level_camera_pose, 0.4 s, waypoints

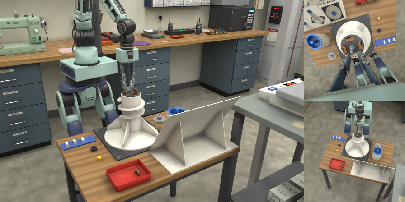R -114 454 1242, 0 100 -1, -85 0 -53, 27. Base. Camera 737, 1 40 92, 100 -1 0
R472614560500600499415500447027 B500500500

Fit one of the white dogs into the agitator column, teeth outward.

R471616560500600499415500447015
